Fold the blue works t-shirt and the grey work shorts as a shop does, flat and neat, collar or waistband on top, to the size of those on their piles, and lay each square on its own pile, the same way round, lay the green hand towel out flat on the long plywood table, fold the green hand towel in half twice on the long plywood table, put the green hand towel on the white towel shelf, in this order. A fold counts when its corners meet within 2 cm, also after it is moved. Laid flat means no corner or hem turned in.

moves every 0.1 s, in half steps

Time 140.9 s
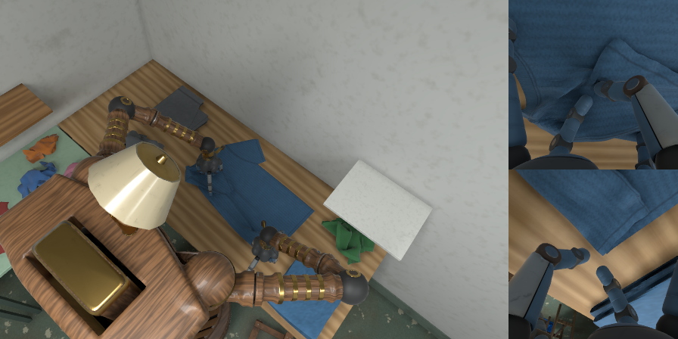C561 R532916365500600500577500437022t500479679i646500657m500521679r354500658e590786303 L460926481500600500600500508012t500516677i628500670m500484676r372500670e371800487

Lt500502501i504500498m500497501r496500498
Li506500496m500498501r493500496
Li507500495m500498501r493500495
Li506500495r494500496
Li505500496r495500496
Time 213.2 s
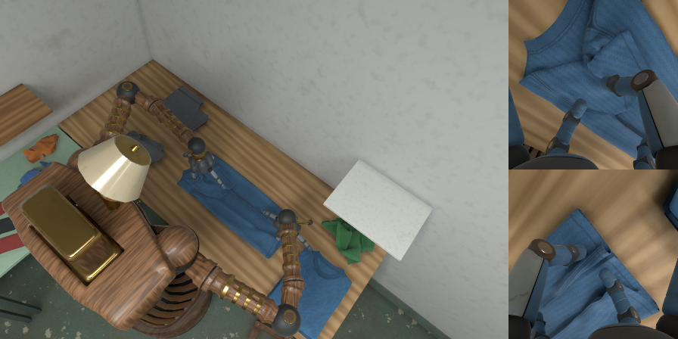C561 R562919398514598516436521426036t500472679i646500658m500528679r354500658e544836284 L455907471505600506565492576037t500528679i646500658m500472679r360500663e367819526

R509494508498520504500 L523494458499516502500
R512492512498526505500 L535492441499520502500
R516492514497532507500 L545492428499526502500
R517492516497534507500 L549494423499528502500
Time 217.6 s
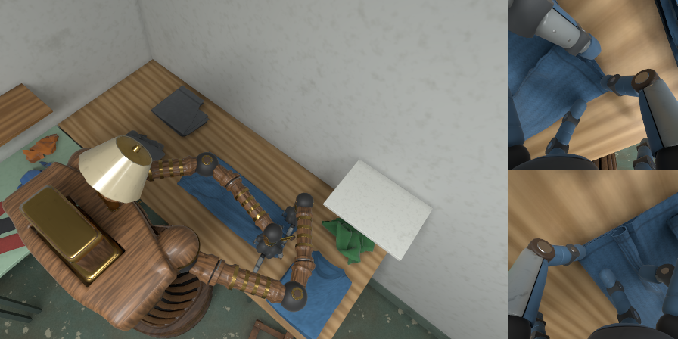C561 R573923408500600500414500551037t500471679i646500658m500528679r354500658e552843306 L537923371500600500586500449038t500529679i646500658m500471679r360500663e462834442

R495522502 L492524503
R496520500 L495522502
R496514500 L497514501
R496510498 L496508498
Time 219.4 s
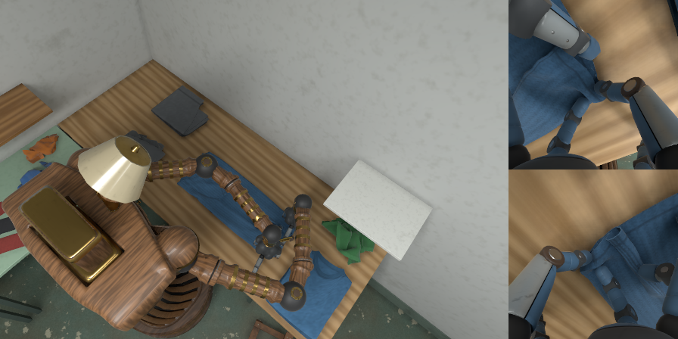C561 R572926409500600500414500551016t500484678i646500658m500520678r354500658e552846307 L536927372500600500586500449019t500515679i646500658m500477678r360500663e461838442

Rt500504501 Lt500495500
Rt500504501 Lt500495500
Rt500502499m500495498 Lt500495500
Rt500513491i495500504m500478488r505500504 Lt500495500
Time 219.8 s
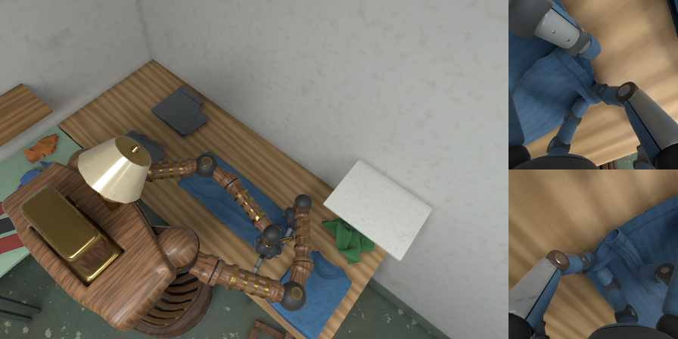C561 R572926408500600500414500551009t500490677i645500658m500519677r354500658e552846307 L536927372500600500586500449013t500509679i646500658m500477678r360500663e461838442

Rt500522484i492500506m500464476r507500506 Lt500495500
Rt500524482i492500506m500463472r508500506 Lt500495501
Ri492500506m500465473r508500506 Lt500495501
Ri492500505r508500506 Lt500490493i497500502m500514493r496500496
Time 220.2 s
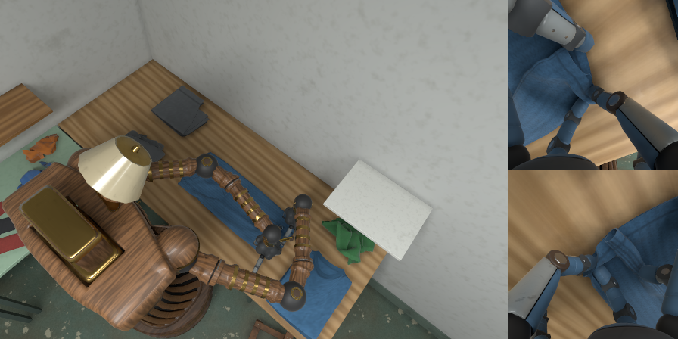C561 R572927409500600500414500551001t500493675i635500665m500514675r364500665e552846307 L536926372500600500586500449007t500502680i645500658m500476678r360500663e461838442

Ri492500505r508500505 Lt500480484i492500506m500531482r499500499
Ri492500505r508500505 Lt500473476i492500506m500541471r503500502
Ri493500504r508500505 L496504500t500474478i492500506r505500504
Ri493500504r508500505 Lt500474479i492500506m500537474r505500503
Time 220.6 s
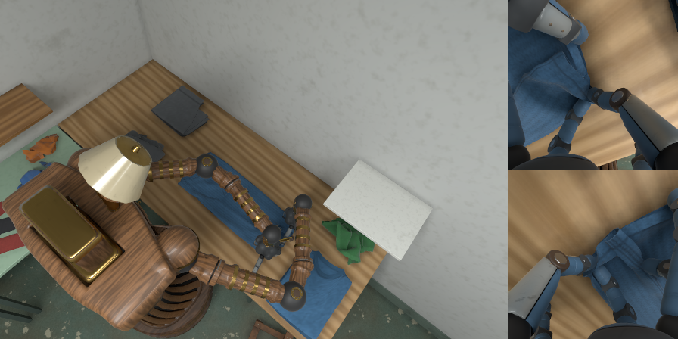C561 R572927409500600500414500551001t500493675i626500671m500514675r374500672e552846307 L536927372500600500586500449001t500501677i636500665m500481676r367500669e461838442

Ri494500504r509500505 L496504500i492500505r503500502
R496504500i495500503r507500504 Li492500505
Ri494500503r505500502 L495504502i492500505r499500499
R496504500i494500503r504500501 Li493500504
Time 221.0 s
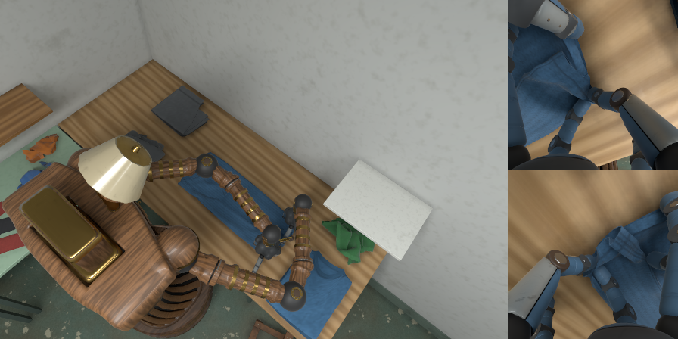C561 R572927409500600500414500551001t500493675i619500675m500514675r383500676e552846307 L536927372500600500586500449001t500501677i626500671m500481676r374500673e461838443

Rr503500501 L495504502i492500504
R495504502 Li493500504
L495504502i494500503
R493504501 L495504502i495500503r495500497
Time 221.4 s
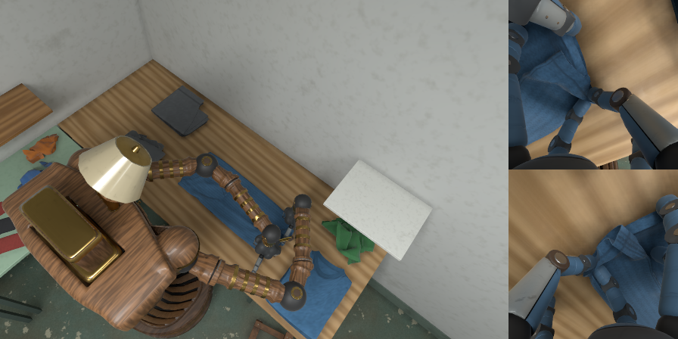C561 R572927409500600500414500551001t500493675i616500677m500514675r385500677e552846307 L536927372500600500586500449001t500501677i618500676m500481676r376500674e461838443

L495504502
L493504501
R495506502
L495504502
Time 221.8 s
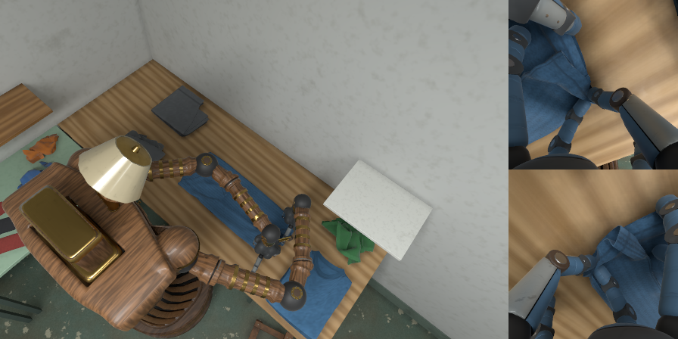C561 R572927409500600500414500551001t500493675i616500677m500514675r385500677e552846307 L535927372500600500586500449001t500501677i616500677m500481676r371500671e461838444

hold
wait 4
R495502502 L497500503
R493496501 L497496503
R492486503 L494486504
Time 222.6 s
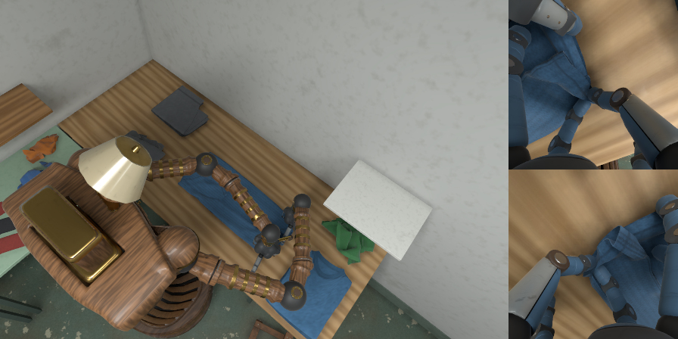C561 R571927409500600500414500551001t500493675i616500677m500514675r385500677e552846307 L535927373500600500586500449001t500501677i616500677m500481676r371500671e461838444

R491476505 L492476503
R490466509498500499500 L489466506498500499500
R487458510 L487460510
R484456512497500497500 L485458515497500497500
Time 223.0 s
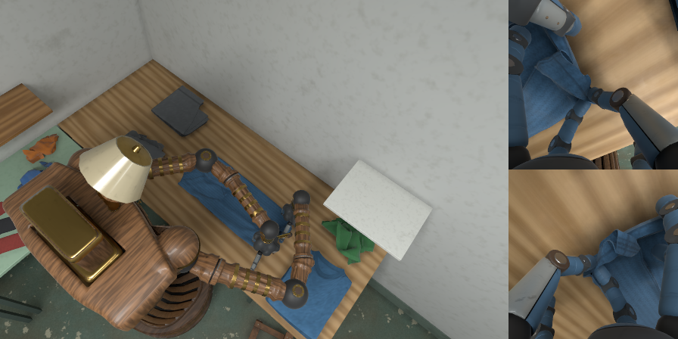C561 R569920411501600499414501551001t500493675i616500677m500514675r385500677e553842309 L533920374501600500586499449001t500501677i616500677m500481676r371500671e460834448

R483460514496500494500 L481462513497500497500
R483468514 L483470514497500497500
R486476511498500499500 L484478511
R488484508498500499500 L490486507498500499500
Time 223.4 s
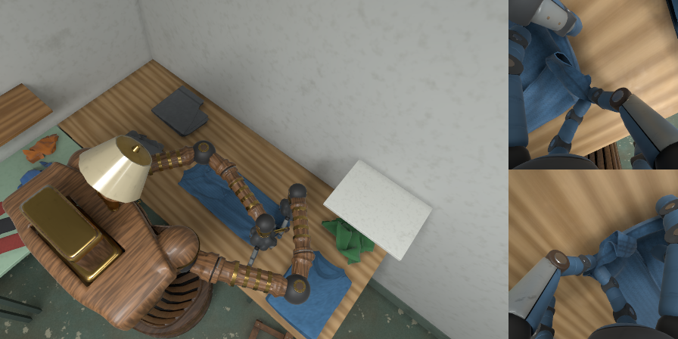C561 R566913414503600497414504551001t500493675i616500677m500514675r385500677e554837312 L530913377504600498586496449001t500501677i616500677m500481676r371500671e458830455

R492488503 L495490502498500499500
R496494500 L495494502
hold
hold
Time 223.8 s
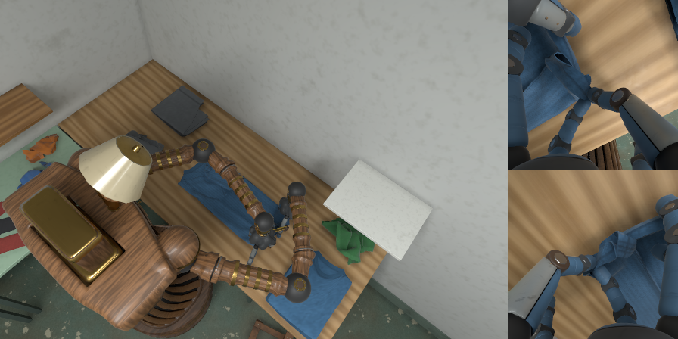C561 R566912414504600497414505551001t500493675i616500677m500514675r385500677e555836313 L530912377504600497586495449001t500501677i616500677m500481676r371500671e457830457

hold
hold
R494490504498500499500 L495492502
R490482509 L490484507
R483468514499500497500 L483472514499498497500
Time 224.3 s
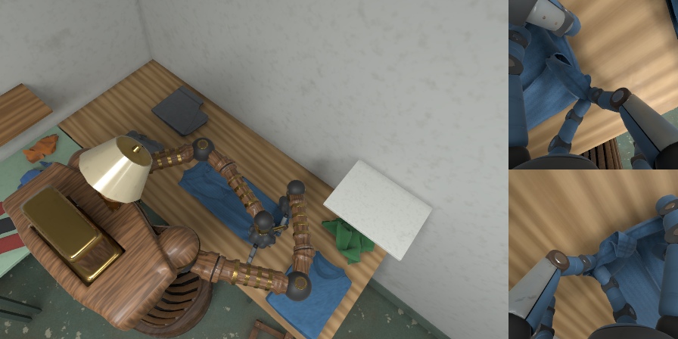C561 R565909415504600496414506551001t500493675i616500677m500513675r385500677e555835314 L528910378504600497586495449001t500501677i616500677m500481676r371500671e457829458

R473456521499500497500 L474460519497498497500
R466440529497498497500 L465446526
R461428535495498496500 L460436531497500497500
R456424540495498496500 L459432534495498496500
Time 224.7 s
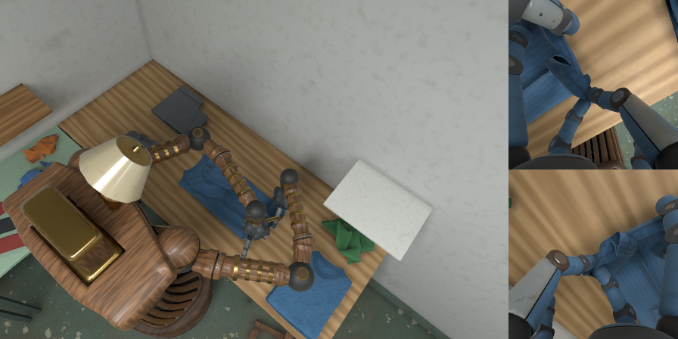C561 R557896422508600494414510550001t500493675i616500677m500513675r385500677e557827321 L521898384508600495586490450001t500502677i616500677m500481676r371500671e452822468

R454426541495498496500 L453434536495498498500
R451430542495498496500 L453434538495498496500
R450432544495498496500 L452436540495498496500
R449434546494498493500e500464574 L449438541493498495500
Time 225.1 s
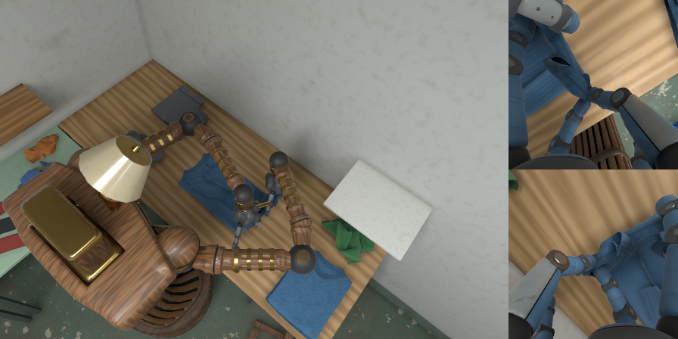C561 R547880431512599491414515548001t500493675i616500677m500513675r385500677e558816334 L511884393512599491586485452000t500502677i616500677m500482676r371500671e443815482

R447436547494500493500e497462577 L448442543493500495500
R442442549493500495500e492460582 L447444547493500495500
R440446552494498493500e486452586 L443448549493498495500e440492561
R438452556492496492500e474418589 L441454550493496495500e434500561
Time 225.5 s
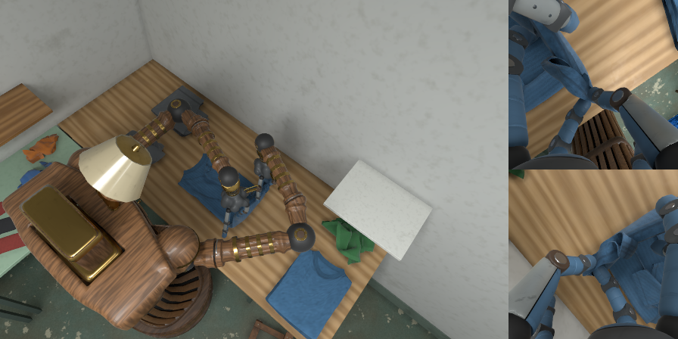C561 R534868442517598486414522546001t500493675i616500677m500513675r385500677e556806351 L499872403518597486586478454000t500502677i616500677m500482676r371500671e429811496

R435456559492496492500e459392589 L438460551492498494500
R432460560492498492500e457420593 L435468553492498494500
R430470561492498492500 L435476553492496494500
R430486559492496492500 L437486553492496494500
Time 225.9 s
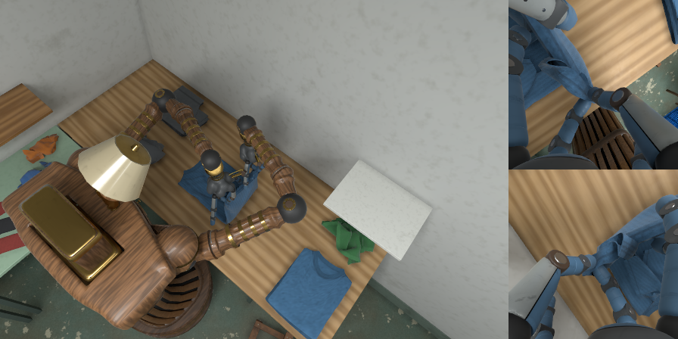C561 R520861456524595480415530543001t500493675i616500677m500513675r385500677e546788372 L486865415524595480585470458000t500502677i616500677m500482676r371500671e411811510

R430498559492496492500 L437496555492498492500
R430508559492498492500 L435508554492498492500
R430518561492498492500 L435518553492498494500
R430530559492496492500 L438528551492498494500
